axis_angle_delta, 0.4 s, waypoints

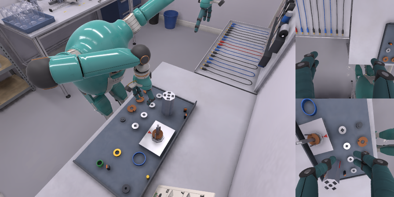R 450 -172 157, 1 1 -100, -98 21 -1, 42, tips 0 -30 145, 12 29 147, -12 29 147. L 484 349 301, 0 0 -100, 0 -100 0, 126, tips 0 75 145, 12 -74 147, -12 -74 147. Base. Camera 748 -564 728, -38 54 -76, 83 55 -2

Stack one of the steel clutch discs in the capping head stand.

right position: -1.0 0.6 -10.0; rotation: 0.04 0.02 -1.00 6.8; thumb: 0.0 -0.1 0.0; index: 0.0 0.1 0.0; middle: 0.0 0.0 0.1
left position: 0.0 0.0 0.0
base: 0.0 0.0 0.0
